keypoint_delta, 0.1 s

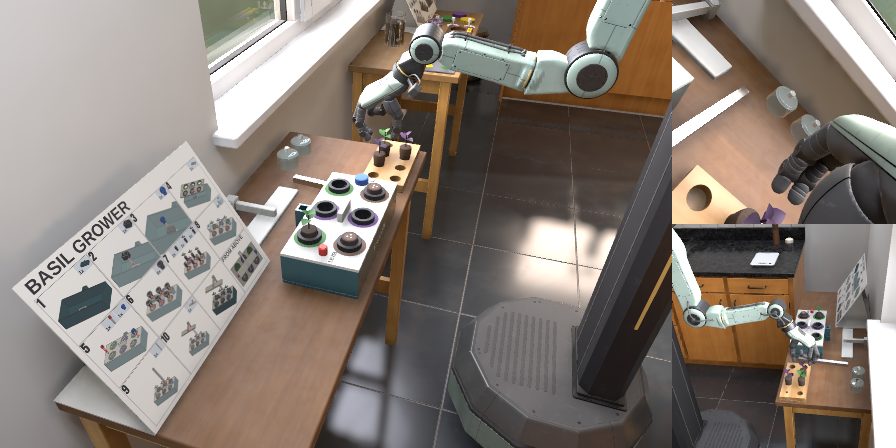R 112 613 1202, 15 98 13, -94 10 31, 49, tips 20 22 149, 31 90 150, 9 91 150, -13 49 79. Base. Camera 730, 0 60 80, 100 1 0

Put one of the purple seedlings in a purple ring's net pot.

R498518499505499500497500504t500500500i500501500m500500500r500500500 B500500500
